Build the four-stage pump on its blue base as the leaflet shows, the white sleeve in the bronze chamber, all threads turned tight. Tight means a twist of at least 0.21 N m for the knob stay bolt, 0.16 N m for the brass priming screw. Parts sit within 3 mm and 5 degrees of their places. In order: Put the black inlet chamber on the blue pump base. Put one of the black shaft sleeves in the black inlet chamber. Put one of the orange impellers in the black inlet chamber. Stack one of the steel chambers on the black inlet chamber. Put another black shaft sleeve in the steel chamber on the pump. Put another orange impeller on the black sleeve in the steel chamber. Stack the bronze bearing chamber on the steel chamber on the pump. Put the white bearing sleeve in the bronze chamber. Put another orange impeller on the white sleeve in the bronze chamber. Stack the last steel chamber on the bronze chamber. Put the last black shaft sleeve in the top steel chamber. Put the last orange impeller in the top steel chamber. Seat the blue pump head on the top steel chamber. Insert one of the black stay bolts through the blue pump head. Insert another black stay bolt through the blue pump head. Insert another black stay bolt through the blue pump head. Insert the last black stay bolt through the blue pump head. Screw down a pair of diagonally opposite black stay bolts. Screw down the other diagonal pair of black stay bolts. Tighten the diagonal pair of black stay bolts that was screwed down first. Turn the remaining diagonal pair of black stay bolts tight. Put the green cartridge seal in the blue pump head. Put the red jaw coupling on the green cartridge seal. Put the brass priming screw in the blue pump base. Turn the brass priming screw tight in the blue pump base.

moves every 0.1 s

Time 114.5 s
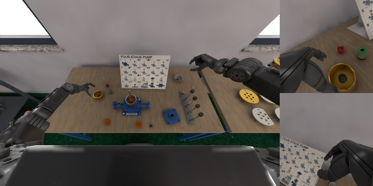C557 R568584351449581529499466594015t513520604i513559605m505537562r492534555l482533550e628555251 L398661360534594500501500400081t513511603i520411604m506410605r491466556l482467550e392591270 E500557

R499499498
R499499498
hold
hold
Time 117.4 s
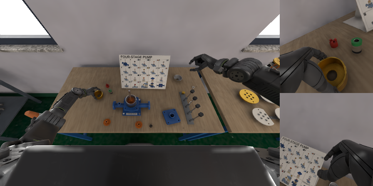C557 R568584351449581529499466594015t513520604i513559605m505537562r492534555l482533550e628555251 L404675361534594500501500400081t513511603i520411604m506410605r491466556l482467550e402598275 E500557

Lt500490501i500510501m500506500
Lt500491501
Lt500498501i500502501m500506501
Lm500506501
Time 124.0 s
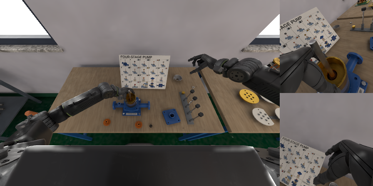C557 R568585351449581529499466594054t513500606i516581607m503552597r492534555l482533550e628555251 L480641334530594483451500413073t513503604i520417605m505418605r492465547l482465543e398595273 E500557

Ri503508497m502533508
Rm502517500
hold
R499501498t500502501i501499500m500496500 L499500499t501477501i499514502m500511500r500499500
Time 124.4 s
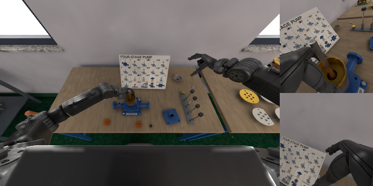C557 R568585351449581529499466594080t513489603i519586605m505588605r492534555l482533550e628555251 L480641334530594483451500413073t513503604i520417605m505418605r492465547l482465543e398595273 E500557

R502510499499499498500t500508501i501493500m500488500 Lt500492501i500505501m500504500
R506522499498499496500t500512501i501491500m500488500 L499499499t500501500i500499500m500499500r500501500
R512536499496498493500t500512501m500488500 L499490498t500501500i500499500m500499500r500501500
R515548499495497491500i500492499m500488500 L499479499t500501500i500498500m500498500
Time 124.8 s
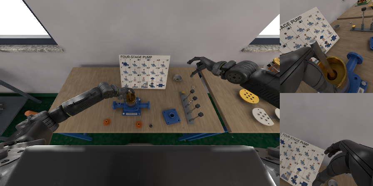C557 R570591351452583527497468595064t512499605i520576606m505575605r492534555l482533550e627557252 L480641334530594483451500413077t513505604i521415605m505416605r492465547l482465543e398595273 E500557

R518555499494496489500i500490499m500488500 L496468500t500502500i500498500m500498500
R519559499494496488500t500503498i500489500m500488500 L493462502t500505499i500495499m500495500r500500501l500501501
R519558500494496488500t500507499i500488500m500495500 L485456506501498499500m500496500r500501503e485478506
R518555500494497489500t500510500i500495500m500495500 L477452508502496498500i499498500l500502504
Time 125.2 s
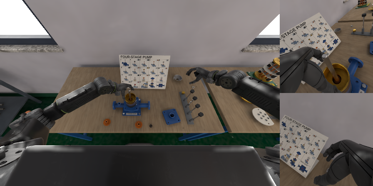C557 R577610351462590519488475596044t513506605i520565605m505562605r492534555l482533550e626563253 L479629335530594484452501412081t513509604i521411604m505412605r492466548l482465543e395591274 E500557

R514546499495497491500t500511500i500495500 L465451511504493496500r500500506l500501503
R511535499497498493500t500501500i500499500m500499500 L456454511506490494500r500500504l501501505
R506521498498499495500t500504499i500495499m500496499r500500499l500500499 L449457512508487493500
Rt500502500i500498500m500499500r500500501l501500500 L447459512509486492500i500501500r500500502l501500503
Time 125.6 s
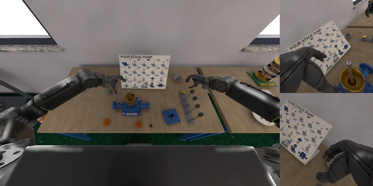C557 R581623351469594514484481597034t513513605i520560605m505559605r492534555l482533550e624568255 L466613339537593493461509408081t513510603i520411604m505411605r492466554l482467548e385581269 E500557

Rt500505500i500499500 L447460512509485492500
Rt500505500r500500501 L447460512509485492500l500500501
Ri500498500m500499500r500500499 L447460512509485492500
Rt500502500i500501500m500501500r500500499 L448460512509485492500
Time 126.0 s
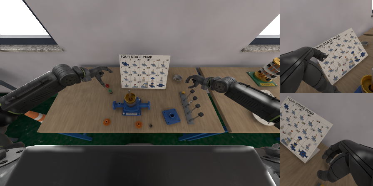C557 R581624351470595513484481597027t513519604i520559605m505558605r492534556l483533550e624568256 L449600344545589510479521405081t513510603i520412604m505411605r492466555l482467550e376570259 E500557

Ri500501500 L450461512509486492500
R500499499 L454464511509487493500
L461470509507489494500
L470477506506491496500
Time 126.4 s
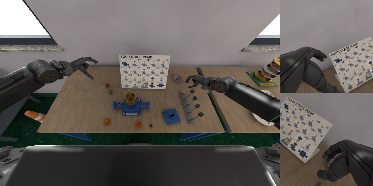C557 R581624351470595513484481597027t513519604i520559605m505559605r492534555l483533550e625568256 L433588348549583525496532405081t513510603i520412604m505411605r492466555l482467550e372558250 E500557

L482486503
L491492501
L497497500
hold
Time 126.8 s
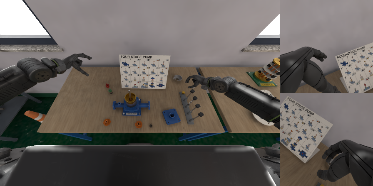C557 R581624351470595513484481597027t513519604i520559605m505559605r492534555l483533550e625568256 L428584349549581530501534406081t513510603i520412604m505411605r492466555l482467550e371554248 E500557

hold
hold
B501499500
B506494500
B516485500
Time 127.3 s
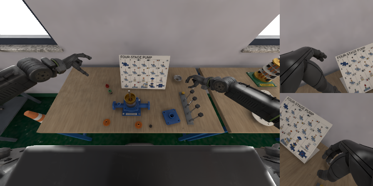C557 R582624352471595514484481597027t513519604i520559605m505559605r492534555l483533550e625568256 L429584350550581530501535406081t513510603i520412604m505411605r492466555l482467550e372555249 E500557

B527474500
B536466500
B542460500
B544458500
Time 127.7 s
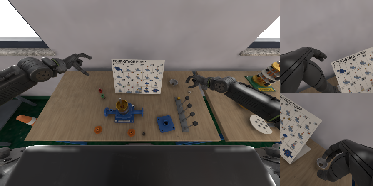C557 R582624352470595513484481597027t513519604i520559605m505559605r492534555l483533550e622568253 L429584350549582530501534406081t513510603i520412604m505411605r492466555l482467550e369555246 E500557

B543459500
B539463500
B533469499
B524478499
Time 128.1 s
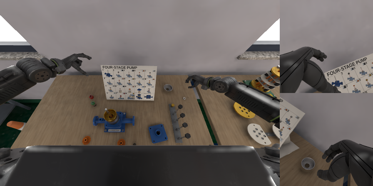C557 R581624351470595513484481597027t513519604i520559605m505559605r492534555l483533550e622568253 L428584349549582530501534406081t513510603i520412604m505411605r492466555l482467550e369554245 E500557

L497499497500500499500 B513488500
hold
hold
hold
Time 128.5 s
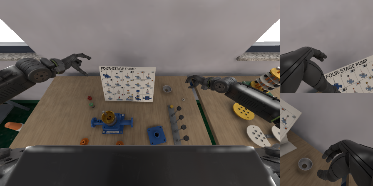C557 R581624351470595513484481597027t513519604i520559605m505559605r492534555l483533550e625568255 L428584349550581530501534406081t513510603i520412604m505411605r492466555l482467550e371554248 E500557

L500500499
hold
hold
hold
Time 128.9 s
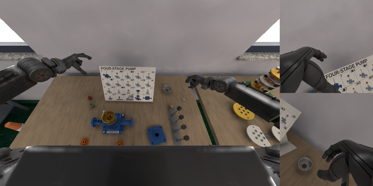C557 R581624351470595513484481597027t513519604i520559605m505559605r492534555l483533550e624568255 L428584349550581530501534406081t513510603i520412604m505411605r492466555l482467550e371555248 E500557

hold
hold
hold
hold
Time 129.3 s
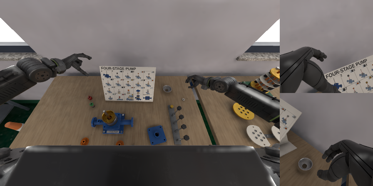C557 R582624352470595513484481597027t513519604i520559605m505559605r492534555l483533550e625568256 L428584349550581530501534406081t513510603i520412604m505411605r492466555l482467550e371554248 E500557

hold
hold
R501501499
R503510498499499498500
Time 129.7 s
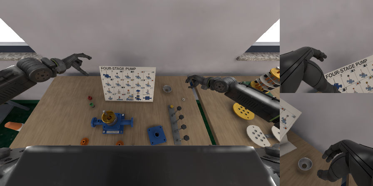C557 R582624351470595513484481597027t513519604i520559605m505559605r492534555l483533550e624568256 L428584349550581530501534406081t513510603i520412604m505411605r492466555l482467550e371554248 E500557

R507522499498499496500
R512537500496498493500
R516548500495497491500
R518556500494496489500
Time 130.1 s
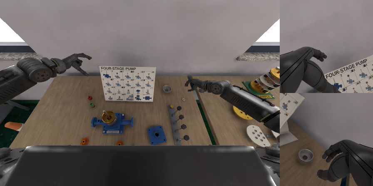C557 R586637352477597508480487597027t513519604i520559605m505559605r492534555l483533550e623573258 L428584349550581530501534406081t513510603i520412604m505411605r492466555l482467550e371555248 E500557

R519560500494496488500
R519559500495496488500
R518555499495497489500
R515546499496497490500
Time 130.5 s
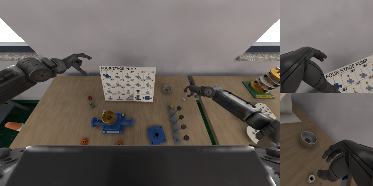C557 R592656352489599501474496597027t513519604i520559605m505559605r492534555l483533550e617582262 L428584349550581530501534406081t513510603i520412604m505411605r492466555l482467550e371554248 E500557

R512536499496498492500
R507522499
hold
hold
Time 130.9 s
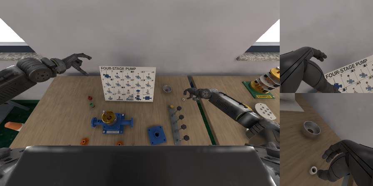C557 R595664352495600498473500596027t513519604i520559605m505559605r492534555l483533550e614586265 L428584349550581530501534406081t513510603i520412604m505411605r492466555l482467550e371554248 E500557

hold
hold
hold
hold
R500499500
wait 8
R501500499
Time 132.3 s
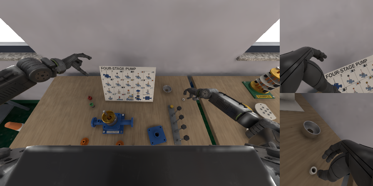C557 R595664352495600498473500596027t513519604i520559605m505559605r492534555l483533550e613587265 L428584349550581530501534406081t513510603i520412604m505411605r492466555l482467550e371554248 E500557

R501508500
R501516501
R501525501
R500528500
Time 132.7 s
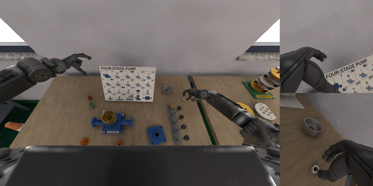C557 R595670352495600498473500596027t513519604i520559605m505559605r492534555l483533550e611589266 L428584349550581530501534406081t513510603i520412604m505411605r492466555l482467550e371554248 E500557

R500526500
R500523499
R499518499
R499514499
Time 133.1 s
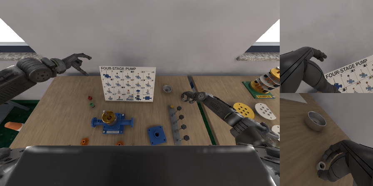C557 R595677352495600498473500596027t513519604i520559605m505559605r492534555l483533550e606594268 L428584349550581530501534406081t513510603i520412604m505411605r492466555l482467550e371554248 E500557

hold
R500503499
hold
Rt500503500i500497500m500497500
Rt500505500i500495500m500495500
